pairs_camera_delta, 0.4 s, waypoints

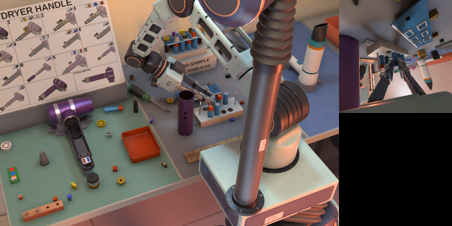R 128 -52 1599, 82 48 31, 11 -67 74, 16. Base. Camera 1125, 0 -73 -68

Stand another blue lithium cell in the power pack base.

position x=+0 y=+3 z=+3 rotation rx=+0.5 ry=+0.3 rz=-0.3 grip=-16 | base forward=+0 left=+0 turn_left=+0.0
